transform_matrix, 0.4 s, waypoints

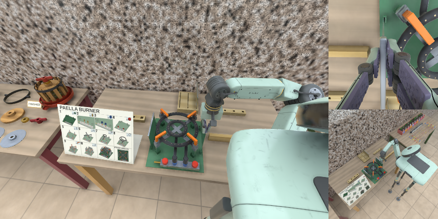R 445 180 203, 1 0 -100, -3 100 0, 10. Base. Camera -10 300 785, 68 13 -72, 15 -99 -3
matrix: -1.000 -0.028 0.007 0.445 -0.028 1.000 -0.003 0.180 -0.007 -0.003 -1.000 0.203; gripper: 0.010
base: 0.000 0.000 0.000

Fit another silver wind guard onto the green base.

matrix: -1.000 -0.028 0.004 0.438 -0.028 1.000 0.003 0.183 -0.004 0.003 -1.000 0.191; gripper: 0.000
